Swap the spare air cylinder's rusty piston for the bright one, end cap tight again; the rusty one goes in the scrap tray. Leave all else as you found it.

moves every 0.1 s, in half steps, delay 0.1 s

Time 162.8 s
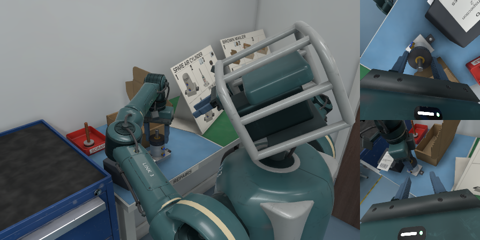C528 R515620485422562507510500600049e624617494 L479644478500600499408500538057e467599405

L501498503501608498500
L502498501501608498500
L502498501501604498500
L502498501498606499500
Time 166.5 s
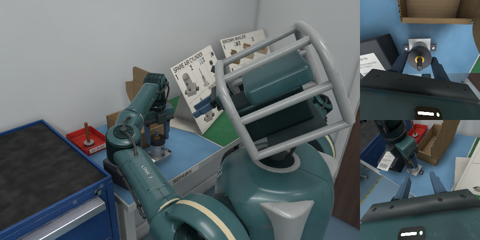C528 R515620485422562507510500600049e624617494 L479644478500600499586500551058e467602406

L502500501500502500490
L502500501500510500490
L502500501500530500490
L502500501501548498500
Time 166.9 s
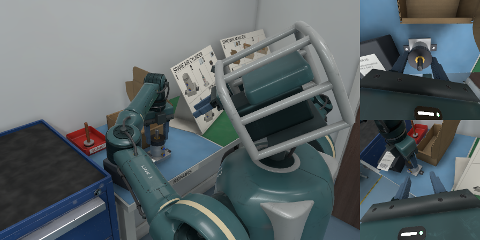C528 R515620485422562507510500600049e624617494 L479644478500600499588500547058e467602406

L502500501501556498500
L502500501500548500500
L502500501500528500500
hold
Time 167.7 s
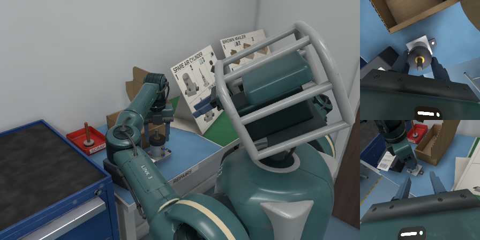C528 R515620485422562508510500600049e624617494 L480644478500600499599500513068e467602406

hold
hold
L500492500
L500480500500500500505
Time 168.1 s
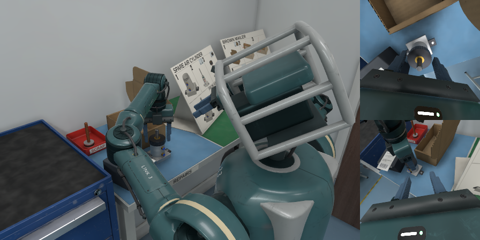C528 R515620485422562507510500600049e624617494 L480644478500600499599500513068e467602406

L501462498502500501500
L500444496504500501508
L503432488510500502500
L504428480518500503507
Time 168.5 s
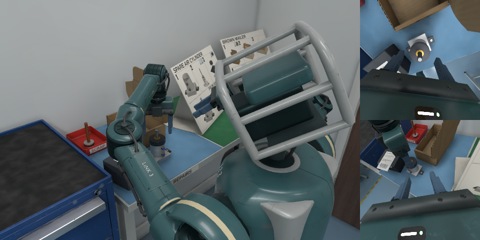C528 R515620485422562507510500600049e624617494 L480632477499600503599500512078e467596404

L505432472524500505500
L505438465530500506504
L507446466530500506500
L506456470525500503500
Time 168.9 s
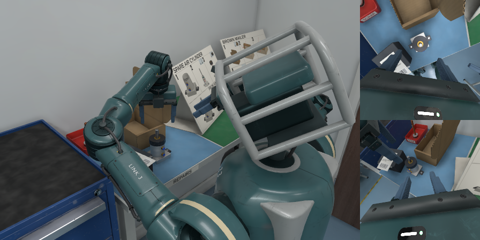C528 R515620485422562507510500600049e624617494 L481618470495597524599502513089e456590392

L506470481516500502500
L502484490508500501500
L501494496504500501500
hold
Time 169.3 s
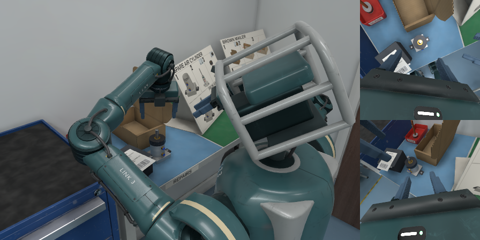C528 R515620485422562507510500600049e624617494 L482614467493594533599503513089e453588388

hold
hold
hold
hold
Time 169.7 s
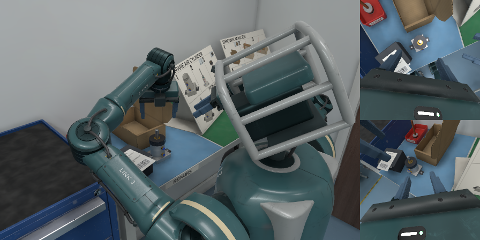C528 R515620485422562508510500600049e624617494 L482614467493594533599503513089e453588388

hold
hold
hold
hold
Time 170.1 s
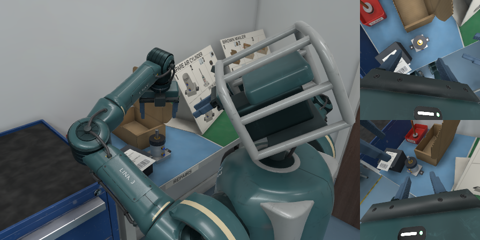C528 R515620485422562508510500600049e624617494 L482614467493594533599503513089e453588388

done
